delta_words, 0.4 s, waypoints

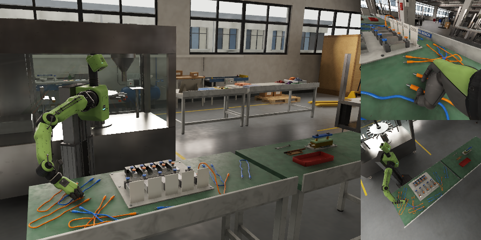R -526 757 1365, 21 90 39, 87 1 -50, 9, tips 17 30 106, 18 64 108, 7 44 74, -10 40 66. Base. Camera 1629, 0 24 97, 100 -1 0

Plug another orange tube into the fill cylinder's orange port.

R right 4 down 9 away 4 tipnear 1 cw 1t500500500i500500500m500500500r500499499 B500500500
